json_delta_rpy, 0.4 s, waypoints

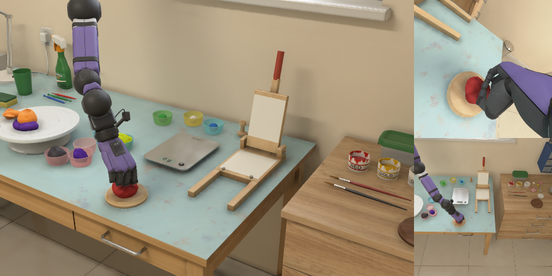R 317 -238 48, -18 4 -98, 95 -25 -18, 0, tips 18 40 102, 21 51 100, 7 34 82, -9 31 74, -17 31 65. Base. Camera 1138 -1121 773, -47 76 -44, 85 53 1

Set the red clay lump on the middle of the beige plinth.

{"arm": {"position": {"x": -3.8, "y": 4.0, "z": -15.9}, "rotation": {"roll": 0.2, "pitch": 0.6, "yaw": -0.1}, "thumb": {"thumb_x": 0.1, "thumb_y": 6.1, "thumb_z": -1.5}, "index": {"index_x": -0.1, "index_y": -4.1, "index_z": -1.4}, "middle": {"middle_x": -0.2, "middle_y": -1.7, "middle_z": -6.6}, "ring": {"ring_x": 0.1, "ring_y": -1.6, "ring_z": -6.0}, "little": {"little_x": 1.0, "little_y": -0.9, "little_z": -6.8}}, "base": {"forward": -0.4, "left": 0.1, "turn_left": 0.0}}
